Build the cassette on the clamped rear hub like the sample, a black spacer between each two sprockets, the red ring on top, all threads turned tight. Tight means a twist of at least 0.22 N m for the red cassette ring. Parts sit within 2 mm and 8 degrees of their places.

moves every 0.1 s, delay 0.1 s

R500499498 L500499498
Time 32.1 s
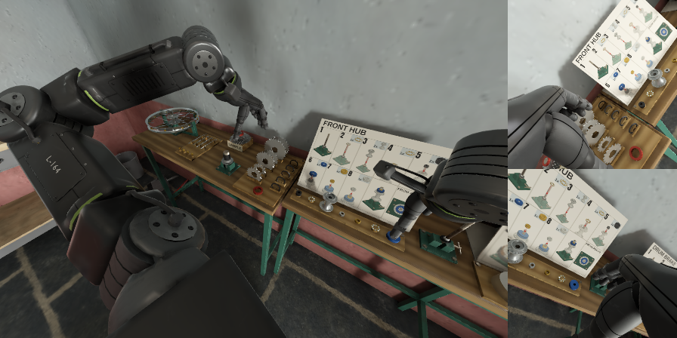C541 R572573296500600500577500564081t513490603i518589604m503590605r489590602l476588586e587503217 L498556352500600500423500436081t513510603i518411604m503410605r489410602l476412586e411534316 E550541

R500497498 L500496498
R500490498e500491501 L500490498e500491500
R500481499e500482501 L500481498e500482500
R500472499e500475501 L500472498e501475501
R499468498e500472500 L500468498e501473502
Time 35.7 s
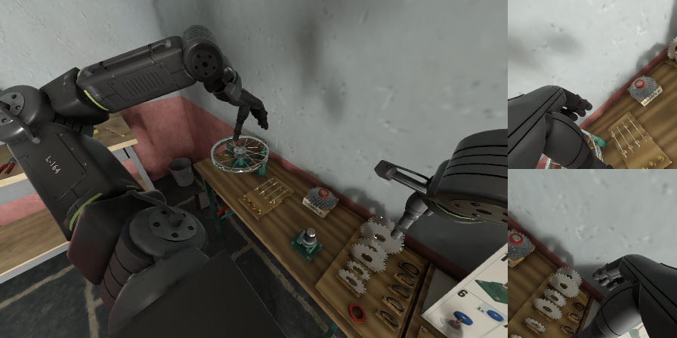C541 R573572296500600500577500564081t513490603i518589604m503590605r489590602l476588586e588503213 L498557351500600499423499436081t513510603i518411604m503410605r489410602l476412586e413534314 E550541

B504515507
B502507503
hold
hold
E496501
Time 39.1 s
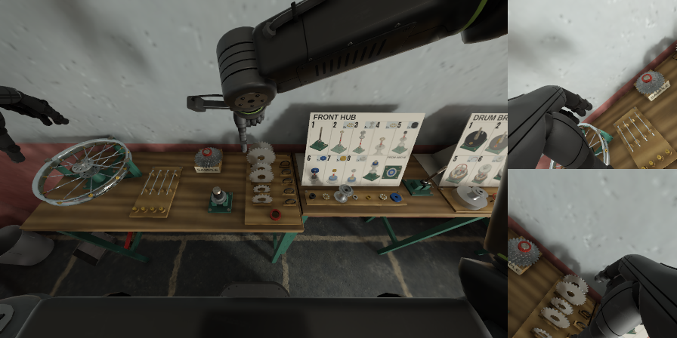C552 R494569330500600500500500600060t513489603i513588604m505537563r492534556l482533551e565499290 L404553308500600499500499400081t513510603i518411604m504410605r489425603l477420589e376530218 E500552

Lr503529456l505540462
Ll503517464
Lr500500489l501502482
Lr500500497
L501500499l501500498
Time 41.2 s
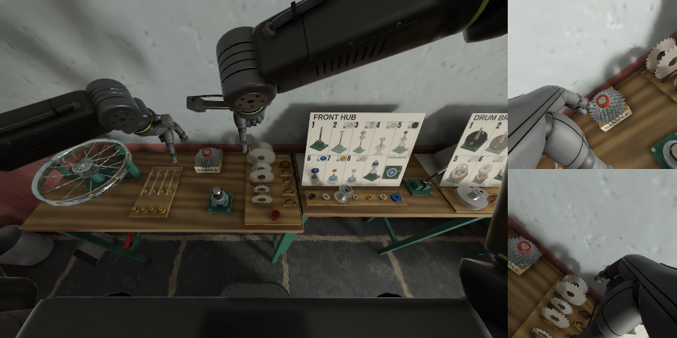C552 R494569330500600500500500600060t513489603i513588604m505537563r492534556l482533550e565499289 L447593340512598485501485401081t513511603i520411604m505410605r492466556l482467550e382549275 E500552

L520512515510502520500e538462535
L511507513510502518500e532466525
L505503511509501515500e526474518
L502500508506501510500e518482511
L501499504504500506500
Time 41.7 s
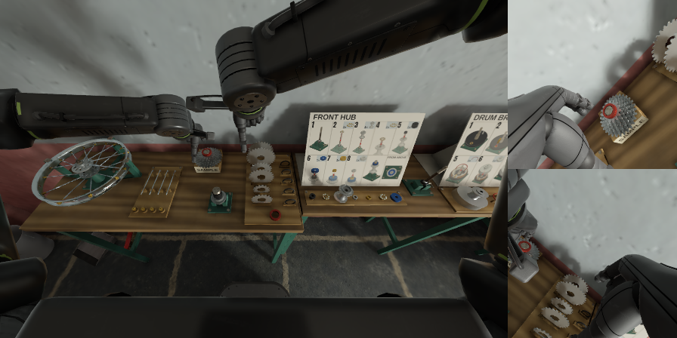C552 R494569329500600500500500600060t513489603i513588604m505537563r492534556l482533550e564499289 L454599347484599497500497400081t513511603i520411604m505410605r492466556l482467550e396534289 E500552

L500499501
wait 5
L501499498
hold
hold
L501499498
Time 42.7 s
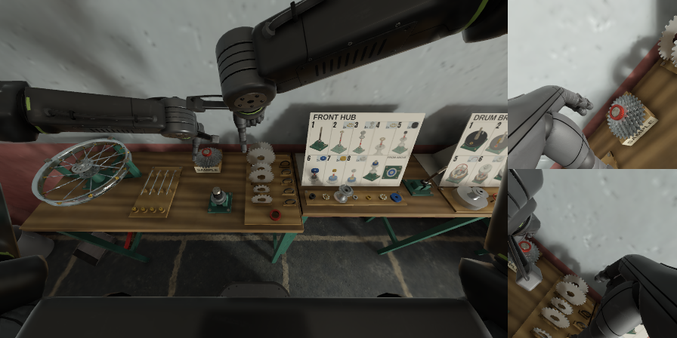C552 R494569329500600500500500600060t513489603i513588604m505537563r492534556l482533550e565499289 L454599348479598500500500400081t513511603i520411604m505410605r492466556l482467550e399532291 E500552

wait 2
R502502498500499500500i500499500 Li500501500
R509513497502495498500t500506501i500494501 Lt500494501i500509501m500506500
R517527495504489496500t500511501i500489501 Lt500489501i500514501m500512500
R524540494507482493500t500512501i500490500 L501499499t500489501i500514501m500512500
R529548492509476491500 L504499500t500488500i500512500m500512500
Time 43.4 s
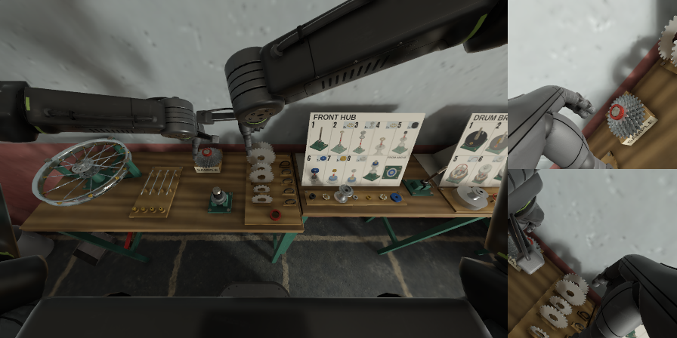C552 R498574329503600503493498600047t513497604i513578607m505537563r492534556l482533550e567500290 L454599348479598500500500400070t513503604i520422605m505419605r492466556l482467550e399532291 E500552

R529550491511473489500t500505500i500500499e518518510 L516499505t500488500i500511500m500512500
R528548491511471489500i500501500e518520510 L532499511t500488500i500511500m500512500
R526546491511470489500t500507500i500494500m500500498r500500499l501500499e521526512 L548500518t500487500i500512500m500512500e545496530
R525543491511470489500t500501500i500499500m500500499r499500500l501500500e530537515 L559501523500500500500t500489500i500511500m500512500e560490532
R525542491511470489500t500506500i500494500m500500499r500500499l500500499e538548514 L565505525t500490500i500506500m500510500e567494532
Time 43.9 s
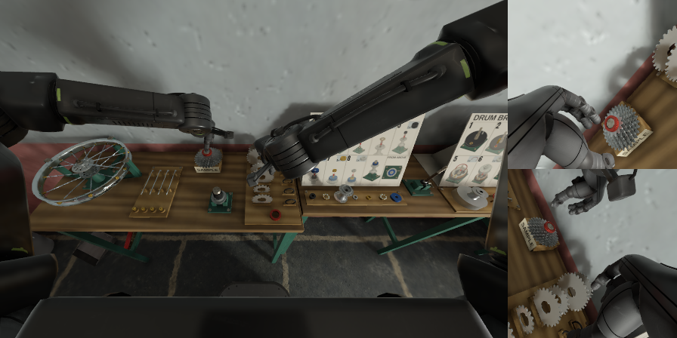C552 R509594327514597521453487587035t513506605i513572606m506537562r492534555l482533550e575508294 L465599353479598500500500400034t513485605i520440606m505437605r492466556l482467550e406531296 E500552

R525541492511471489500t500499500i500502500m500500501r500500501l500500501e544555510 L567509525t500497500i500504500m500505500e568502529
R524540492512471489500e546558503 L566515524t500497500m500503500e566514526
R523540492512470489500e547558495 L564520524i500502499e565522521
R524541492512470489500e547556487 L561526523t500493499i500504499m500504499r500500499l500500499
R524542492512470489500e546554480 L559531522t500499500i500500499m500501500l500501500e562539513
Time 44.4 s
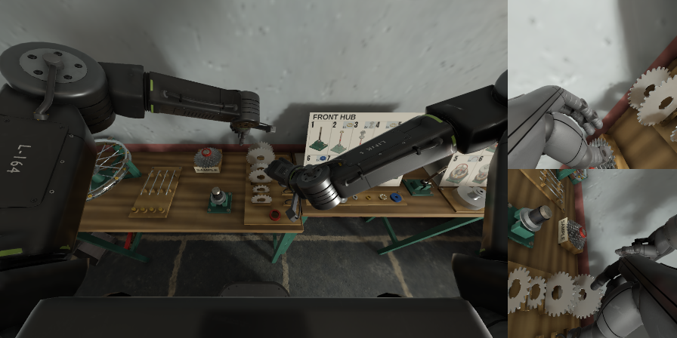C552 R519611325515589543419486557036t513506605i513573606m505537563r492534556l482533550e591529298 L491604364479598499500499400020t513478605i520446605m505445605r492466556l482467550e433532308 E500552

R526545492512471489500e545554473 L556537521t500499500i500499500e561546508
R528548492512471489500e542554467 L551541520l500500501e557556503
R529553493511471489500e529535475 L536544515m500499500e543557498
R529556494511473489500e531551462 L520544510r500500501e527555496
R522554497508479491500e523551466 L505538505e513545496
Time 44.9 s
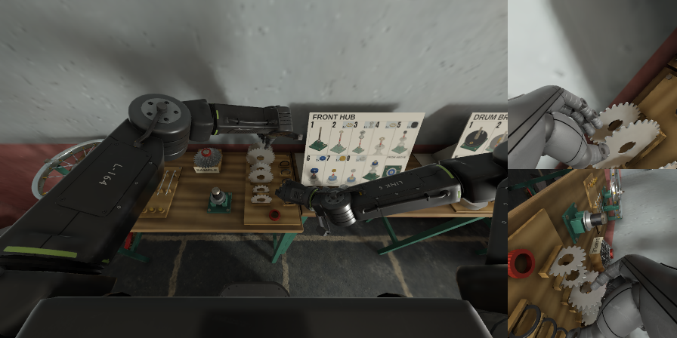C552 R529631323505578562402494517036t513506605i513573606m505537563r492534556l482533550e608551288 L512621372479598499500499400018t513476605i520446605m505446605r492466555l482467550e457551311 E500552

R516548501505486494500e515550471 L497530501e504535497
R509537504 L496517499e501522498
R504527505
R501516503 L498502499500500500500
hold
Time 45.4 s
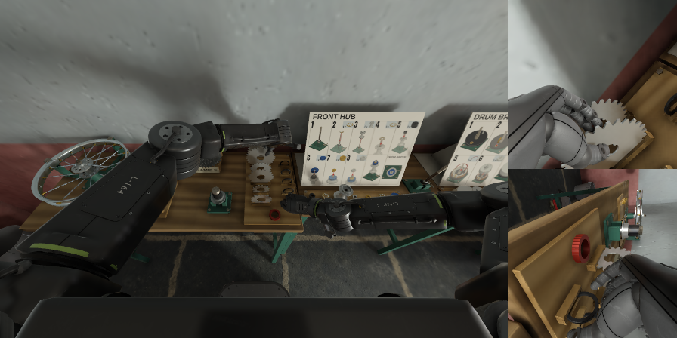C552 R535648324500574567400500500036t513506605i513573606m505537563r492534556l482533550e614568278 L513630373479598500500500400018t513476605i520446605m505445605r492466556l482467550e460564310 E500552

hold
hold
L498499499
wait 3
R497498499 L497499499
hold
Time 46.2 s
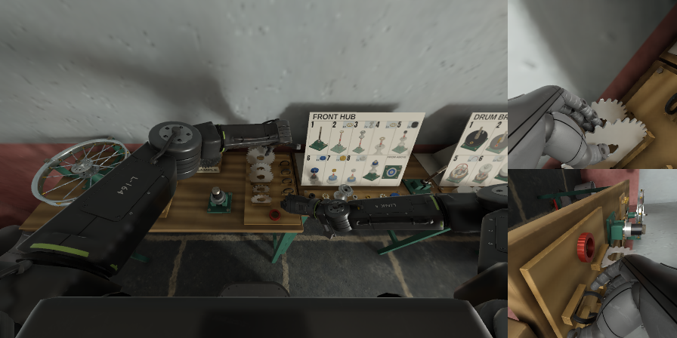C552 R535649324500575567400500500036t513506605i513573606m505537563r492534556l482533550e614569278 L512630373479598500500500400018t513476605i520446605m505445605r492466556l482467550e460564310 E500552

L497499499
hold
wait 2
R499500499
R500501500
hold
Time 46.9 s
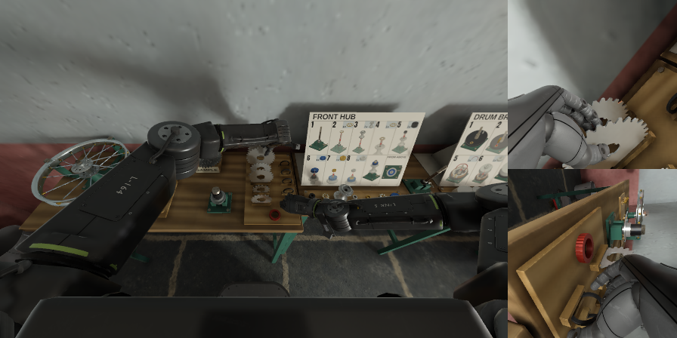C552 R535649324500574567400500500036t513506605i513573606m505537563r492534556l482533550e613569279 L512630373479598500500500400018t513476605i520446605m505445605r492466556l482467550e459564310 E500552

hold
hold
Rt500503500i500499500 L499500499t500497500i500501500m500503500
Rt500505500i500497500 Lt500495500i500503500m500505500
Lt500495500m500505500e500506498
Rt500504500i500496500 Lt500495500i500504500m500505500
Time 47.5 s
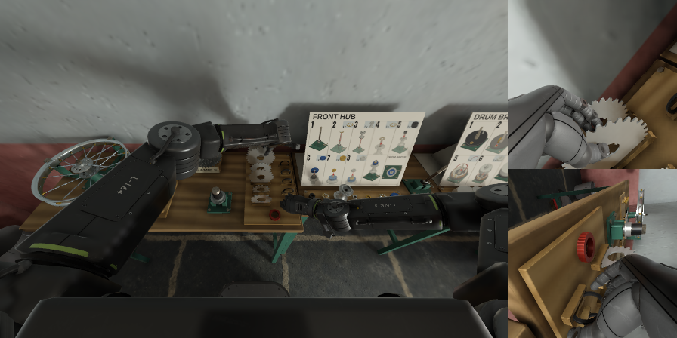C552 R535650325500575567400500500034t513508605i513572606m505537563r492534556l482533550e614570278 L512630374479598500500500400014t513474605i520447605m505448605r492466556l482467550e459564310 E500552

Rt500504500i500496500 Lt500495500i500504500m500505500
Ri500496500 Lt500495500m500505500
Rt500504500i500495500 L499499499t500495500i500504500m500505500
Rt500504500i500495500 Lt500495500i500504501m500505500
Rt499500500i500500499 Lt500500499i500504500m500501499
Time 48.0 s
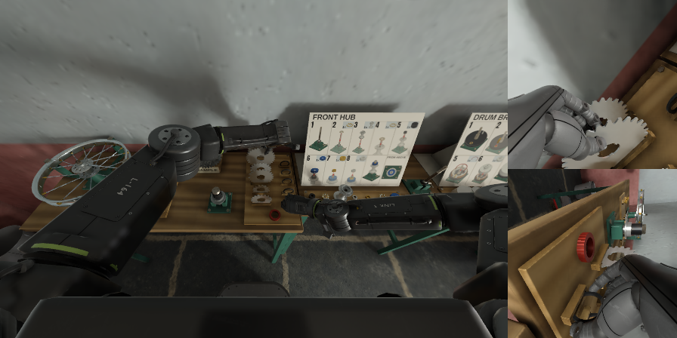C552 R535650325500574567400500500026t513513605i513567606m505537563r492534556l482533550e613570278 L512630374479598500500500400001t513467605i520452605m505455606r492466556l482467550e459566310 E500552

Rt500504499i500496499m500500499r500500499l500500499 Lt500500499i500505500
Rt500505499i500494499m500500497r500500497l500500498 Lt500492498i500502499m499505498r500500499l501500499
Rt500506499 Lt501485496i499504498m499507498r500500497l501500498
Ri500493500m500500497l501500498 Lt502481493i498505496m499508496
Rm500500497r500500498l501500498 Li498506497m499508496l501500498
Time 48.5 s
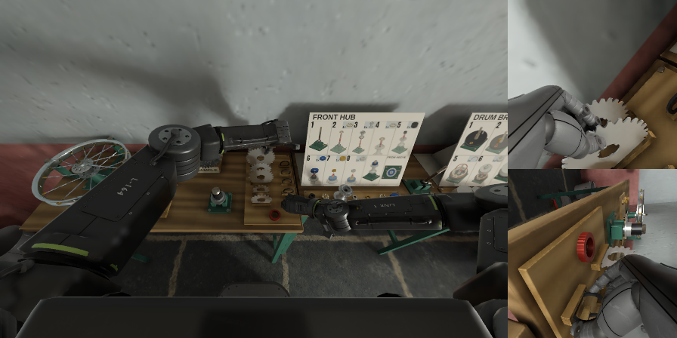C552 R535650325500575567400500500024t513514604i512565605m506537560r492534554l482533549e613570278 L512630374479598500500500400000t512467605i520456606m505456606r492466555l482467550e459566310 E500552

Ri501494499r500500498 Li498507497m499510495r500500498l501500498
R499498499m500500497r500500498l500500498 L499497499t502484494r500500498
R499492499 L498489499r500500498l500500498
R498484498500501501500 L495479498
R495475497495505505500t500506500r500501499l500501499 L483471496r500500498l500500498
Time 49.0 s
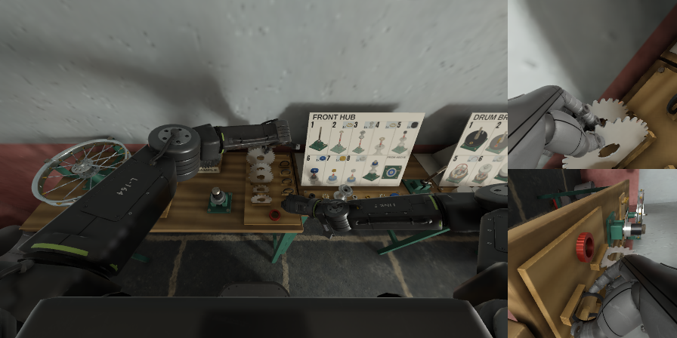C552 R535649324500575567400500500024t513514604i513565605m506537556r492534551l482533546e614569278 L512630374479598500500500400000t512466605i519456605m503456606r492466552l483467547e459566310 E500552

R492470495490511511500 L469468494500499498500
R488471493485515515500 L456474493496494492500
R484475492482518518500 L449483494491488485500t501483493r500499498l500499498
R483481491481519519500 L449491494488483480500
R483484492481519519500 L452494495486481478500
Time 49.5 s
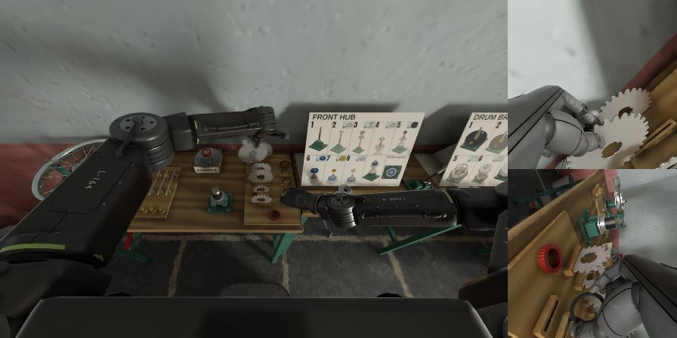C552 R531639322497583555402486516024t513514605i513565605m506537556r492535550l482534545e616565277 L500619372487599495505496400000t513466605i519455605m503457606r492466549l482467545e442560312 E500552

R484487492481519519500 L456496495486480477500
R483489493481519519500 L460496495486480477500r500499499l500499499
R483491493481519520500e498510500 L462497495486480477500
R483492494482519520500 L464497494486480477500
R483493494482519519500 L465498492486480477500e465509484
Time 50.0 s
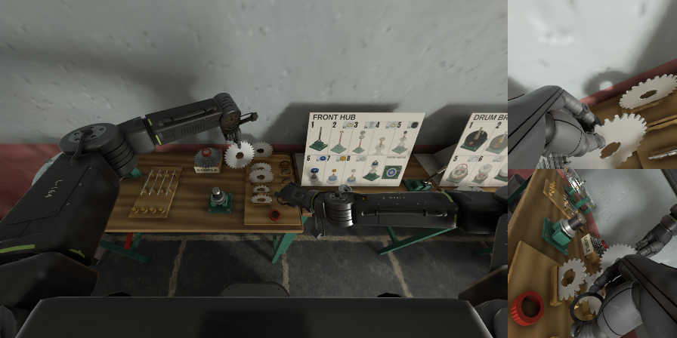C552 R524634319485593532418470549024t513514605i513565605m506537556r492535550l482534545e616568276 L484618370523595477527471408000t512466605i519455605m503457606r492465547l482465543e422564307 E500552

R483494494481519519500 L467499490486480476500e465508482
R483495494481519519500 L469500487486481477500e466509480
R483496494481519520500 L471500485486481477500
R483496494482519520500 L473501482486481477500
R482497495482519519500 L475502480486481477500
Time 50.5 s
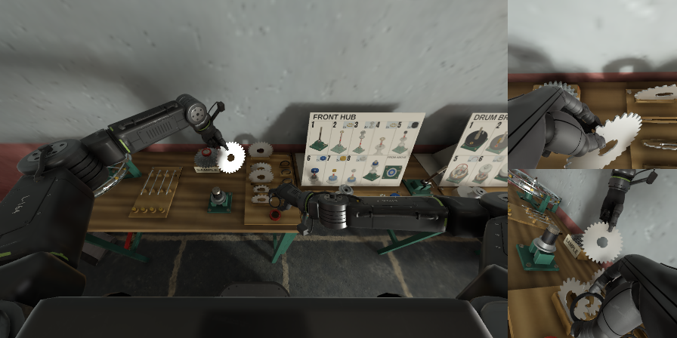C552 R517632316465593513445468577024t513514605i513565605m506537556r492535550l482534545e615574275 L472617365560575472537443426000t512466605i519455605m503457606r492465547l482465543e407568299 E500552

R482497495482519519500 L478502477486481477500
R481497494481519519500 L480503475486480477500
R479497493481519520500 L482504473486480477500t500483493r499499499
R478497493481519520500t501507499i500495500r500501499e486524500 L485504471486481476500
R475497492482519519500e483526502 L487505469486481476500
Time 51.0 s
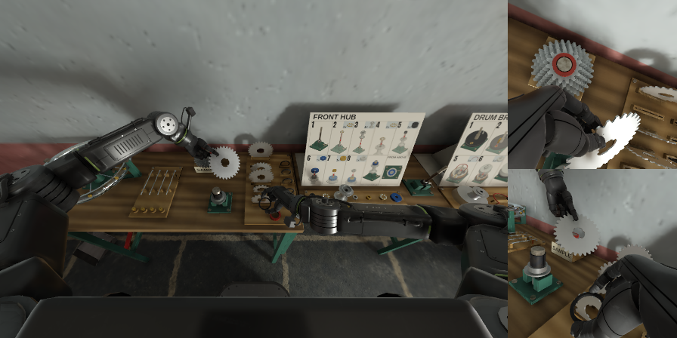C552 R509630314442582502476481595024t513514605i513565605m506537556r492535550l482534545e611583274 L464618357587545482532419450000t512466605i519455605m503457606r492464547l482465542e394573286 E500552

R474497492483518517500 L488505468486481477500
R480498494488513512500 L489505466486481477500
L489505465487481477500
L490506462487481477500
L489506459487481477500
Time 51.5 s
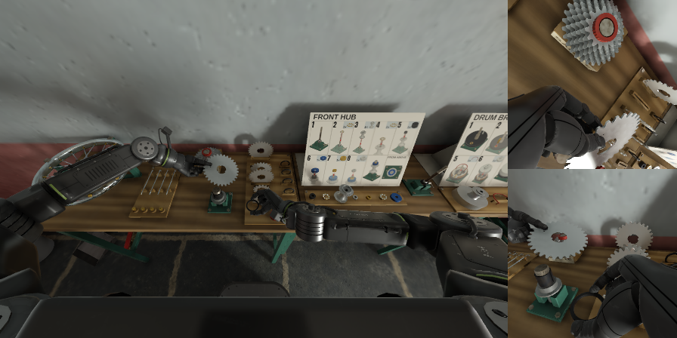C552 R499629312426568500500500600024t513515605i512566605m506537556r492535549l482534545e606592275 L459619344599512503512404474000t512466605i519455605m503457606r491464547l482465542e384577270 E500552

L489506457487482478500
L489506458488484481500
L493504470492489487500
hold
L499500494t499483493
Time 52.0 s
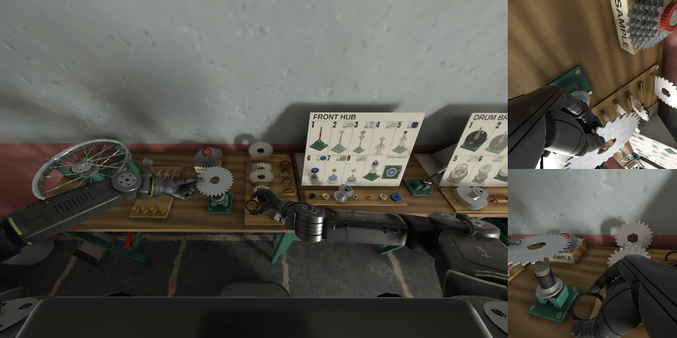C552 R499629312426567500500500600024t513515605i512566605m506537556r492535549l482534545e605593275 L455621329595486528488401491000t512466605i519455605m503457606r491464547l482465542e376575253 E500552

hold
hold
Rt499505499i501493499
hold
R501499498
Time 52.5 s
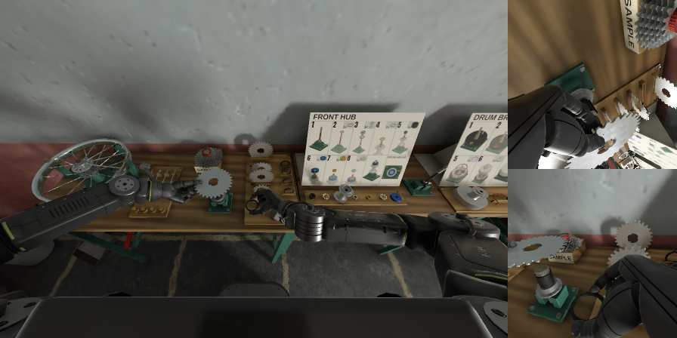C552 R499629312426567500500500600024t513515605i512565605m506537556r492535549l482534545e605593275 L454621328594484530486401492000t512466605i519455605m503457606r491464547l482465542e376574252 E500552

R502500498 L503499498
R502500498 L504499498500500499500
hold
hold
hold
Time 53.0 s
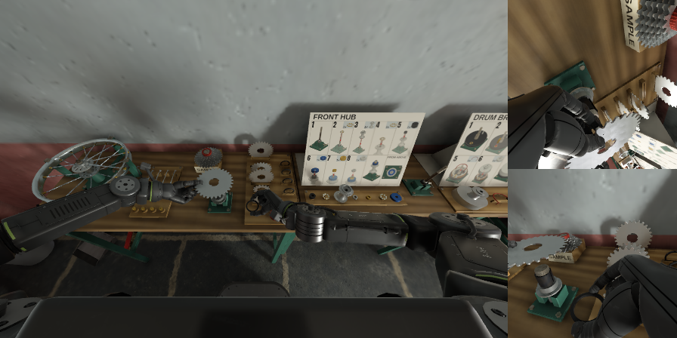C552 R499629311426567500500500600024t512514604i512565605m506537556r492535549l482534545e606593275 L455621328594484530485401492000t512466605i519455605m503457606r491464547l482465542e376575252 E500552

hold
L501508500503502502500
Rt501507499i501495500 L500517500505503503500
L500523500506504504500
L499522500506503504500
L500517500
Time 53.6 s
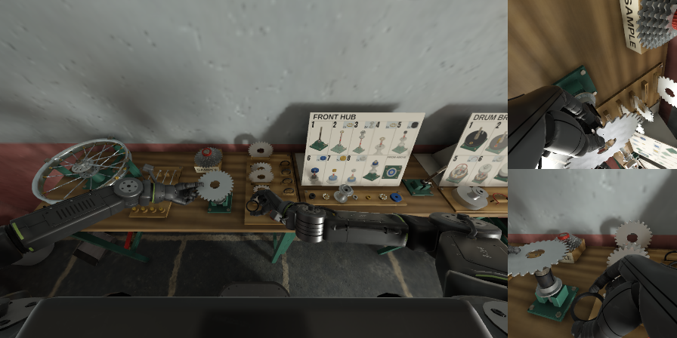C552 R499629311426567500500500600024t512514604i513565605m506537556r492535549l482534545e606593275 L455625328595485526488401488000t512466605i519455605m503457606r491464547l482465542e377577253 E500552

L500513499
L501510499
L501508499
L501507499
L500507499
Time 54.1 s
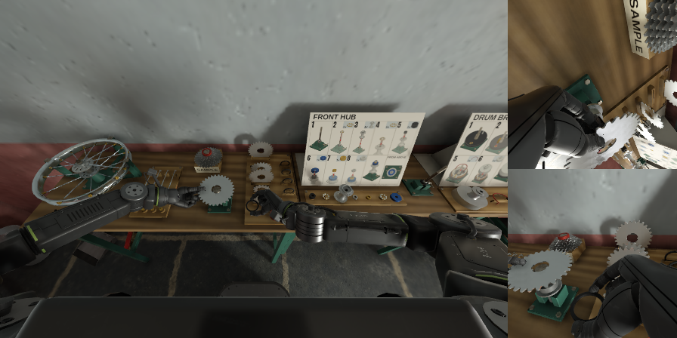C552 R499629311426567500500500600024t513515604i513565606m506537556r492535549l482534545e606593275 L455631328596486524490402485000t512466605i519455605m503457606r491464547l482465542e378581253 E500552

L500507499
L501507499
L501506499
L501507499e502502504
L501509499t498483493
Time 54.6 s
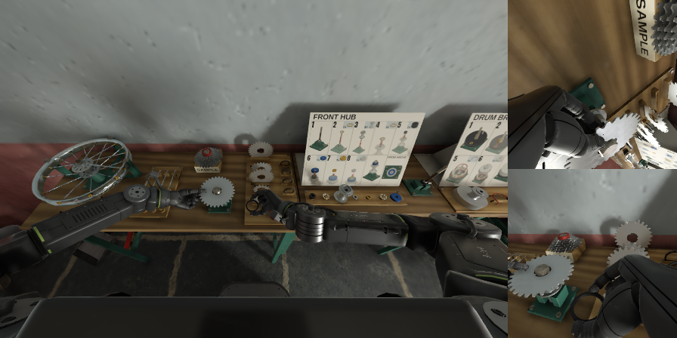C552 R499629311426567500500500600024t513515604i513565606m506537556r492535549l482534545e606593275 L455635328596486524490402485000t512466605i519455605m503457606r491464547l482465542e379583254 E500552

L501511499
L501513499
L501513499
L501509499
hold
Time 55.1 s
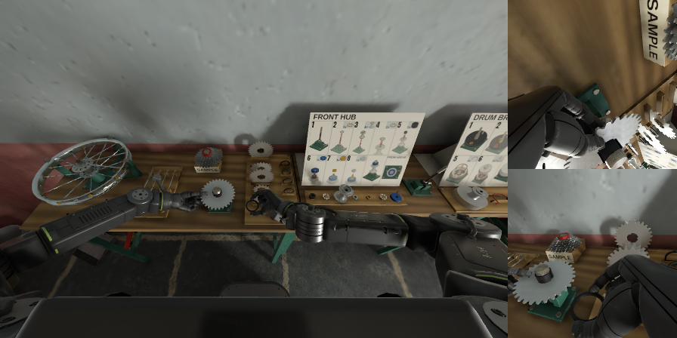C552 R499629311426567500500500600024t513515604i513565606m506537556r492535549l482534545e606593275 L454640328596486524490402485000t511466605i519455605m503457606r491464547l482465542e381585255 E500552

Rt502506499i500493499
hold
hold
L501499499
hold
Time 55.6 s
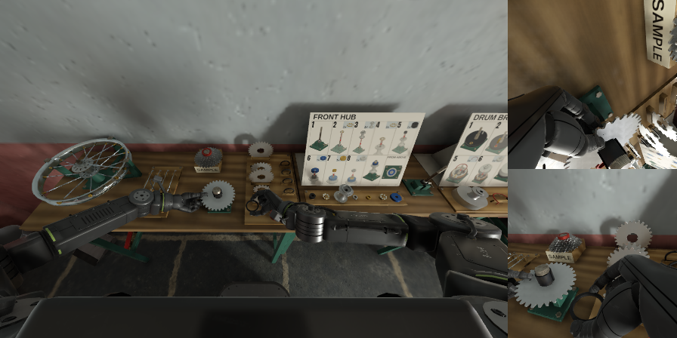C552 R499629311426567500500500600024t514514604i512565605m506537556r492535549l482534545e606593275 L454641328596486524490402485000t511466605i519455605m503457606r491464547l482465542e381586255 E500552

hold
Rt499506500 L501499500
hold
hold
hold
L500500499t499487495i499505498m501508496
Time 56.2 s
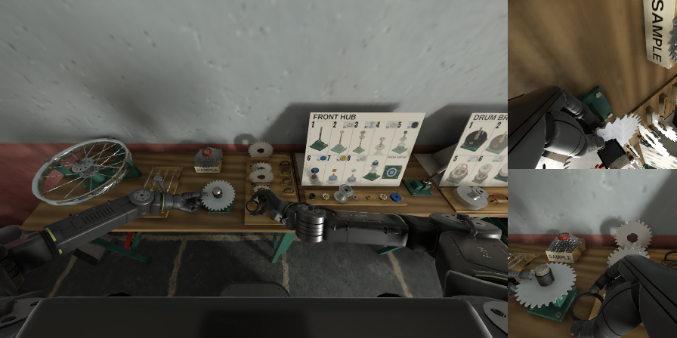C552 R499629311426567500500500600024t513514605i512565605m506537556r492535549l482534545e606593275 L454641328596486524490402485000t511466605i519455605m503457606r491464547l482465542e381586255 E500552

L498500499t500495499i500502500m501503499
L494499499t500501500i500499500m500499500
R499500499 L489499499t500501500i500499500
R490499504 L484499499t500501499i500498499m499498499
R479499510 L480500499t500502500i500498500m499498500
R466499517 L480500499t500506500i500494500m499494500r500501501l500500501
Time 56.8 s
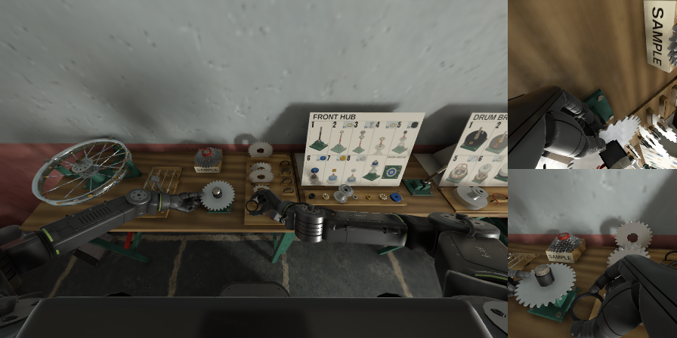C552 R498629312426567500500500600024t513514605i512565605m506537556r492535549l482534545e604593275 L451641328596486524490402485001t511468605i519453605m504455606r491464547l482465542e380586254 E500552

R457499522e459511530 L480498499500501501500t501509500i500491500m500491500l500501503
R451499525e452510533 L481490500502502503500t501507499i500493500m501492499r500500504l500502505
R449499526e450507531 L482480500504505507500i501497500m502496499r500501503l500501503
R452499524e452506527 L487471501507509511500r500501506
R458498521e457503521 L491465501509513516500t501500500l501500501
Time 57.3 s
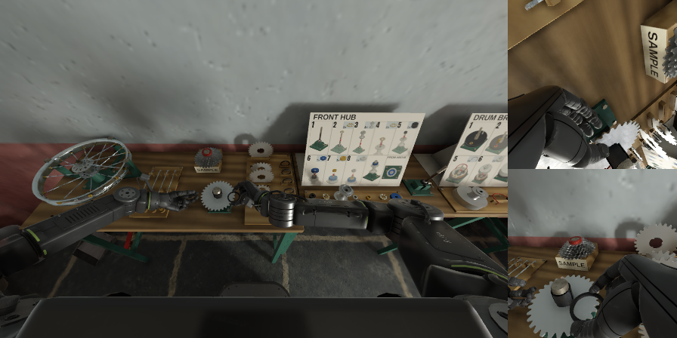C552 R481629321426567500500500600024t513514605i512565605m506537556r492535549l482534545e588598287 L443639328597489522493402484019t512476604i519445605m504445605r491465550l481467546e379582252 E500552

R467498516e466502515 L495463502511515519500m501500500r500500503
R476498512e475500511 L497463502511516520500r500500502
R486499507 L498463501510515518500l500500501
L498464501509513516500l500500501
R499499500 L498474500507509511500l500500501
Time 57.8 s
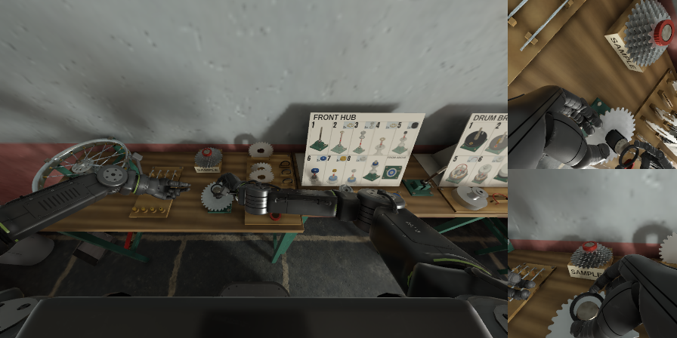C552 R467629328426567500500500600024t513514605i512565605m506537556r492535549l482534545e575599293 L440625328599512502512405470018t513476604i520445605m505445605r491466555l482467548e375571253 E500552

Ll500500501
Ll500500501
L501498499
Ll501500501
hold
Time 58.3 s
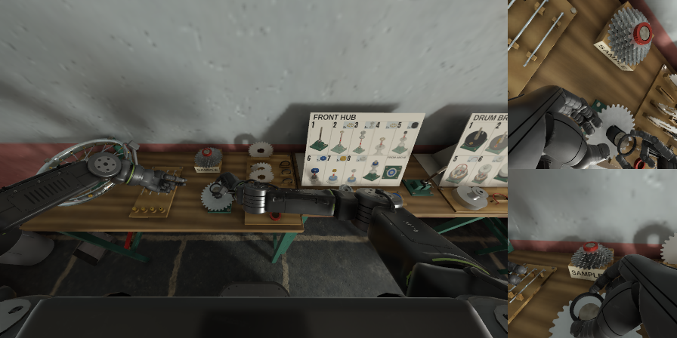C552 R467629328426567500500500600024t513514605i512565605m506537556r492535549l482534545e574599293 L440619329597522495519409463018t513476604i520445605m505445605r491466555l482467549e375568253 E500552

hold
hold
R502499499
hold
Rt499506499
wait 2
R501503499 L504495509503505506500
R500507499 L507490519506509512500
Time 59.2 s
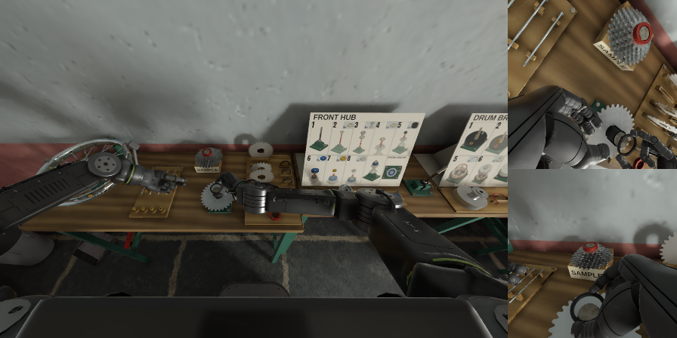C552 R467629328426567500500500600024t512514605i512565605m506537556r492535549l482534545e574599293 L440619329598522495518409463018t513476604i520445605m505445605r491466555l482467550e375568253 E500552

R500509499 L510486526510513517500
R501509500 L511486526511515520500
R501508499 L510486524512517521500
R501507499 L510487522512517521500
R501507499 L510487521513517521500
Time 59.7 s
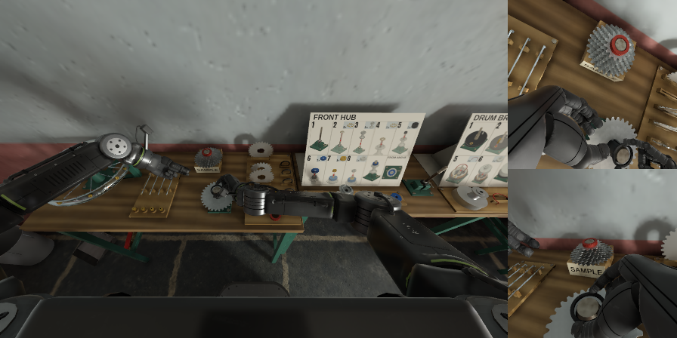C552 R467632328426567500500500600024t512514605i512565605m506537556r492535549l482534545e574600292 L442616337588544482530420448018t513476604i520445605m505445605r491466555l482467550e379571263 E500552

R501508499 L510488521513516521500
R501509499 L511487522512517521500e516491532
R501511499 L511487523512516521500e516485532
R501512499 L512486524511516520500e517480532
R502512499 L511487524510514518500e517480529
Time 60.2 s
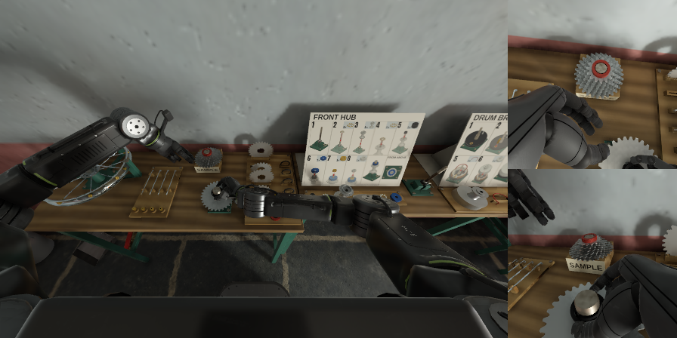C552 R467636328426567500500500600024t512514605i512565605m506537556r492535549l482534545e573602291 L445612347565571473535441428018t513476604i520445605m505445605r491466555l482467550e385569276 E500552

R501509498 L508490517507509512500
hold
hold
hold
hold
